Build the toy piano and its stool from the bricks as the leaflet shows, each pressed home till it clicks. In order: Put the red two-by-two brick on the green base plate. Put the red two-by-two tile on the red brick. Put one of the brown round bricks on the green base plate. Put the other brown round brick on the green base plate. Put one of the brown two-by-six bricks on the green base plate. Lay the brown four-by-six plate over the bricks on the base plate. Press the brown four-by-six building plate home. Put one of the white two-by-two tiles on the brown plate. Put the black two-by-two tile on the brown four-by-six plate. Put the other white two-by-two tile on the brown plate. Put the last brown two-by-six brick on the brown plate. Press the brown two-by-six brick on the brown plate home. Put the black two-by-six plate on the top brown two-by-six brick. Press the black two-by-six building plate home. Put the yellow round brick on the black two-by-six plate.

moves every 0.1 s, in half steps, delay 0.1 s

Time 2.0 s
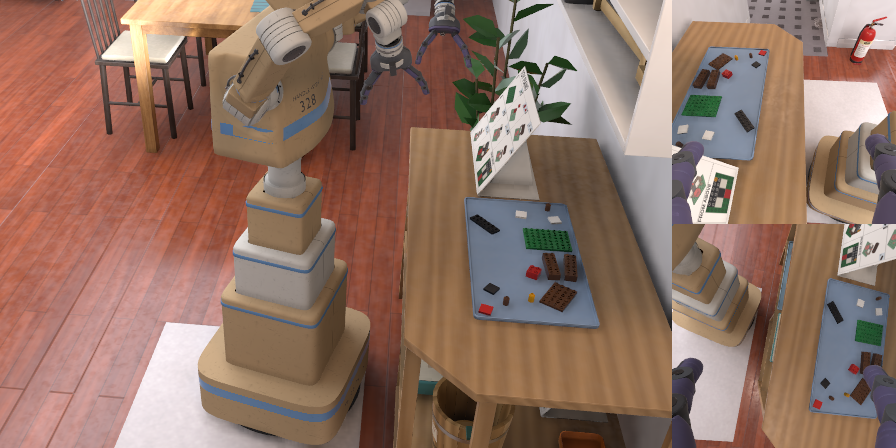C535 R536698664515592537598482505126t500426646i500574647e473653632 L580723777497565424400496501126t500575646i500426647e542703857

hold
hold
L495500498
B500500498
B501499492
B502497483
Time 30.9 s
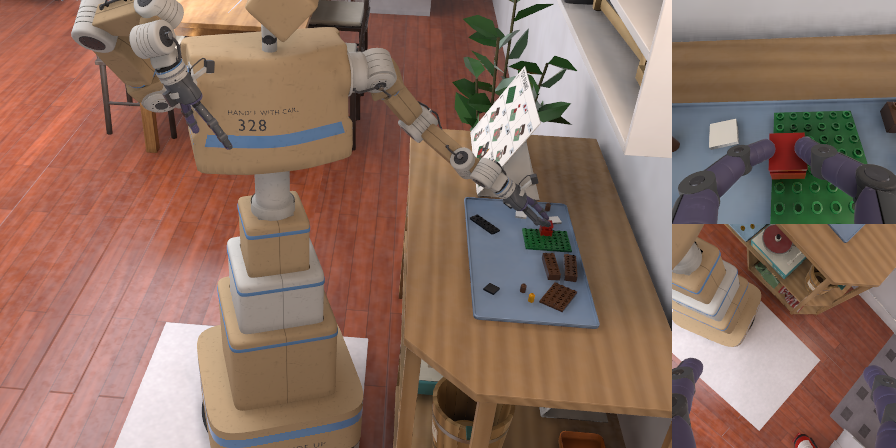C535 R436698608539592508559482421126t500426646i500574647e374653642 L653811704580560494493500400015t500517645i500485645e562764757

L498510502
L498510502
L496512502t500494498i500508497
L496516502t500492497i500511496
L496518502t500491497i500514495
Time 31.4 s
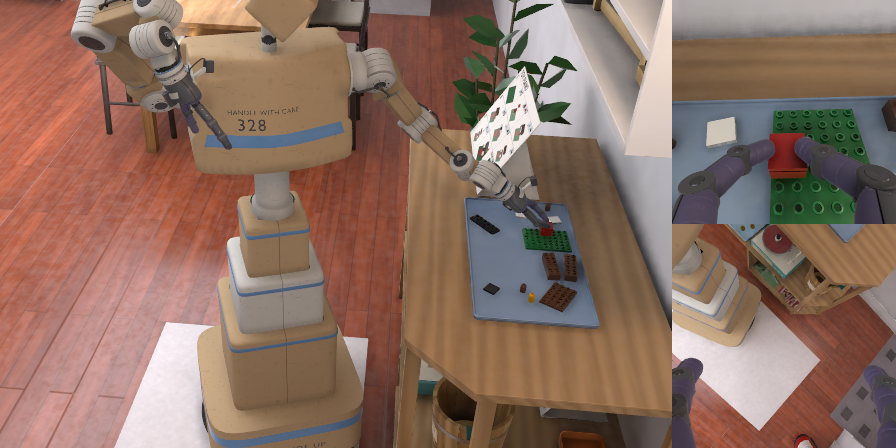C535 R436698608539592508559482421126t500426646i500574647e374653642 L654812704580559494493500400015t500517645i500485645e562764756

L496520502t500489496i500516494
L496520504t500487495i500518492
L494524504t500486494i500521490
hold
L500504502500500500500
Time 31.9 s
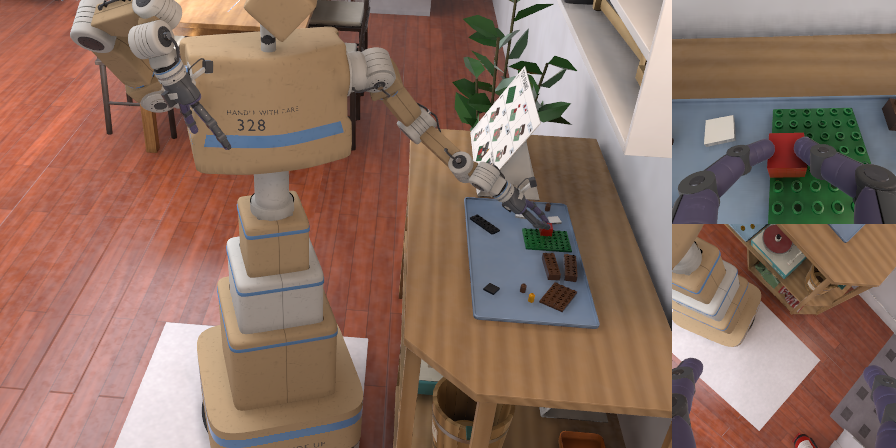C535 R435698608539592508559482421126t500426646i500574647e374653642 L653813703581558494493499400015t500516645i500485645e562765755

L500502502502500502500
hold
L498504502
hold
hold
L496502502502502502500
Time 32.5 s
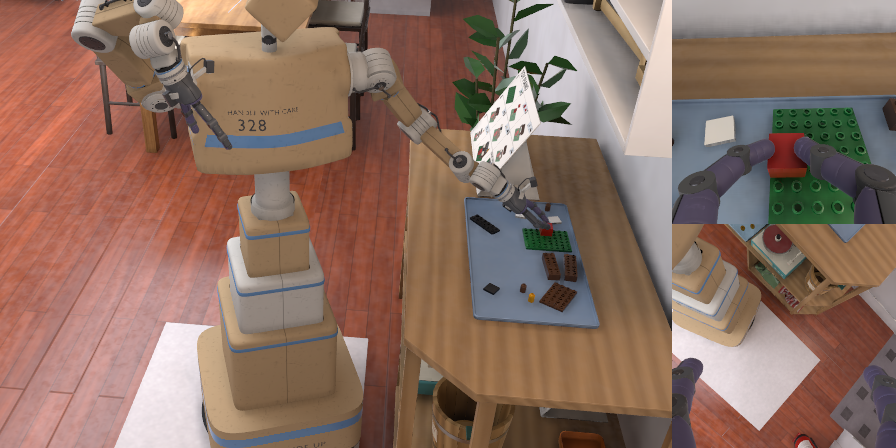C535 R436698608539592508559482421126t500426646i500574647e374653642 L654813703581559494493500400015t500516645i500485645e562765756

L498500502
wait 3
Lt500489495i500518492
L498500502t500499498i500505497
Lt500510501i500490501
Lt500514501i500485501
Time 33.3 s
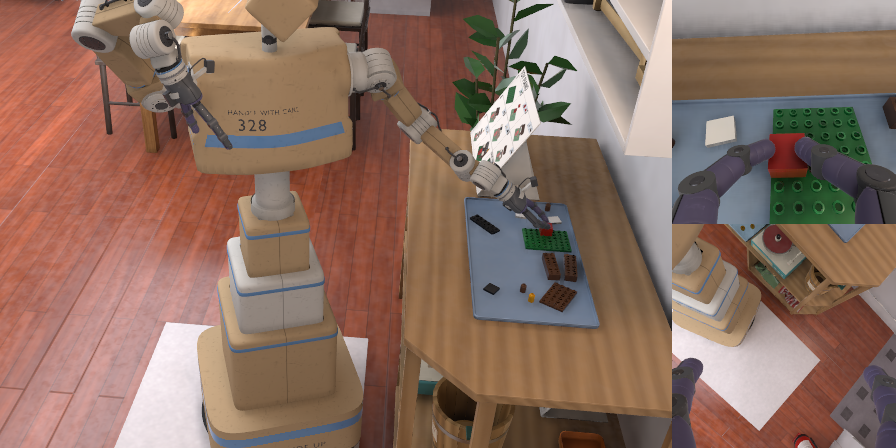C535 R436698608539592508559482421126t500426646i500574647e374653642 L654813704580560494492500400015t500517644i500485645e562765756

Lt500515502i500484502
Li500491501
Lt500502500
Lt500499500i500499500
hold
L498498502
L496488498
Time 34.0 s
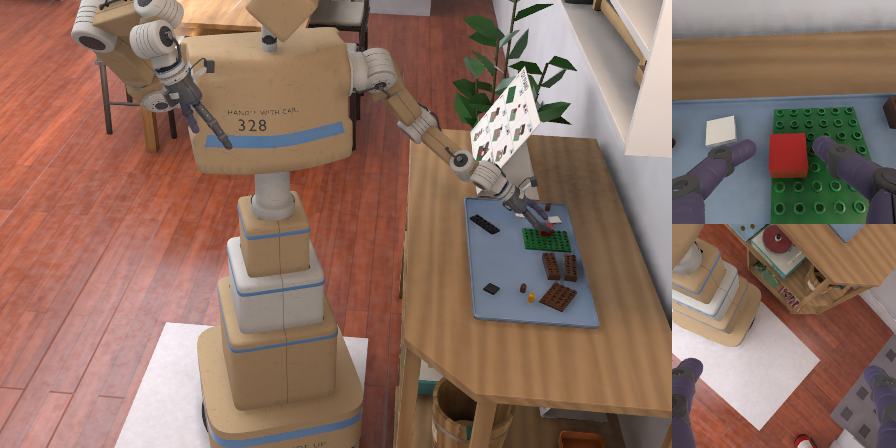C535 R436698608539592508559482421126t500426646i500574647e374653642 L654813704580560494492500400045t500531646i500470647e562765756

L492472490500502500500
L485468468500508500500
L472478439500514500500e512496492
L462490417498520498500e518498484
L459498409498522498500e517502478
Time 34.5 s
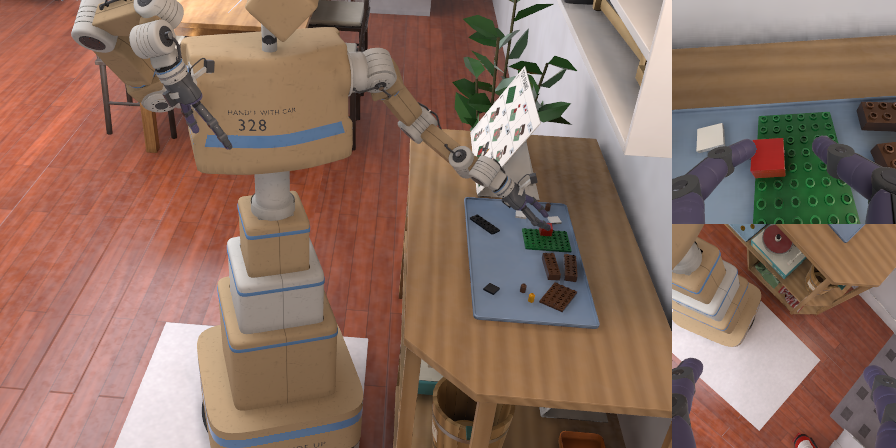C535 R436698608539592508559482421126t500426646i500574647e374653642 L650807697579560490487500401045t500531646i500470647e562764756

L459504409500524500500e515506472
L457506405500524500500e515508466
L457508407498524500500e513510464
L457510409498524500500e509510460
L457512409498524500500e507510456
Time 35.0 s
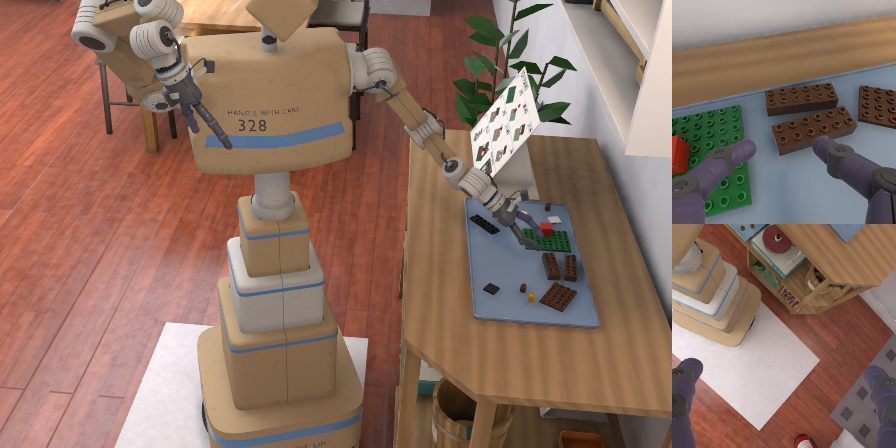C535 R436698608539592508559482421126t500426646i500574647e374653642 L640808672576559474467500406045t500531646i500470647e567766748

L457514409500524500500e507512452
L460514413500522500500e505514452
L460516413498522500500e501512450
L464516425498520500500
L472516445498516500500
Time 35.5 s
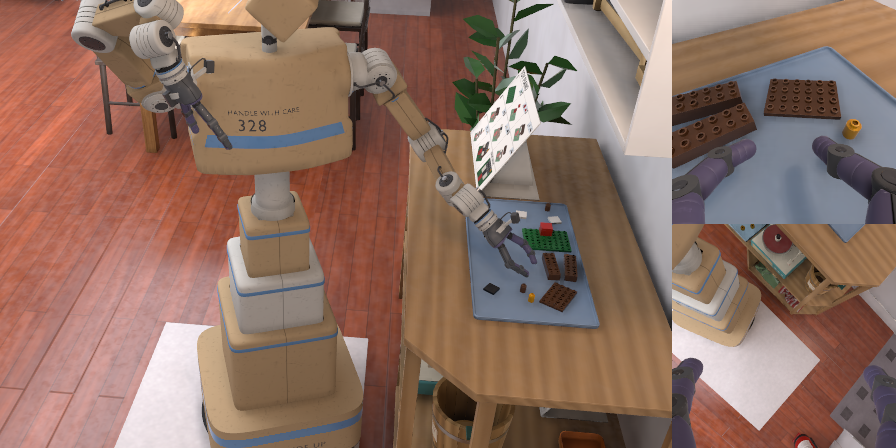C535 R436698608539592508559482421126t500426646i500574647e374653642 L630812647569559459449500414045t500531646i500470646e568769735

L481512467
L492506488500504500500
hold
hold
hold
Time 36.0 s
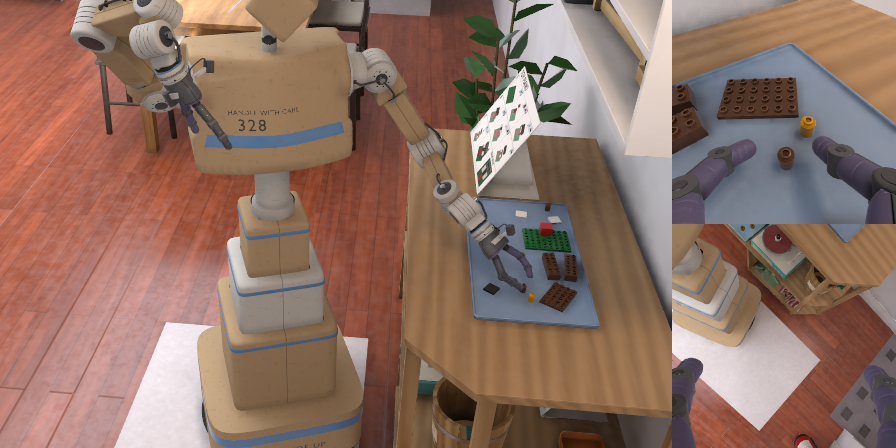C535 R436698608539592508559482421126t500426646i500574647e374653642 L626814639566559453442500418045t500531646i500470646e567770730

L498516500498500498500t500495500i500505500
L498528498496500496500
L498524498t500495500i500505500
L498512500t500495500i500505500
Lt500495500i500505500
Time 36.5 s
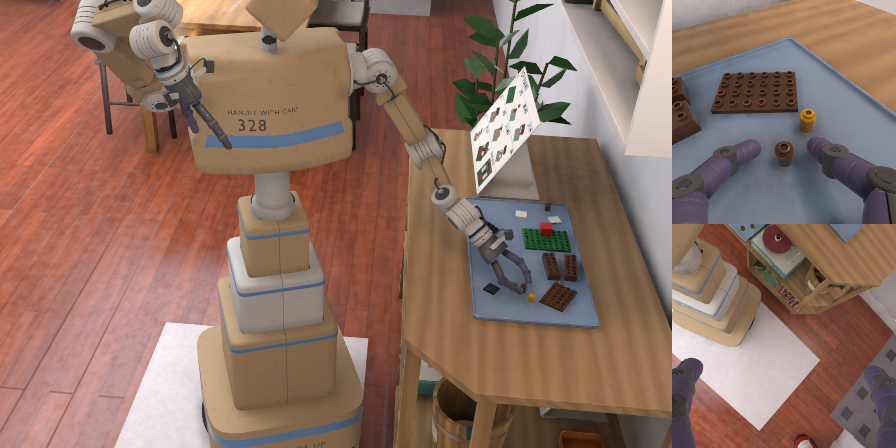C535 R436698608539592508559482421126t500426646i500574647e374653642 L626818638567557452442500418035t500526646i500474646e566771729

Lt500495500i500505500
Lt500495500i500505500
Lt500495500i500505500
Lt500495500i500505500
Lt500495500i500505500
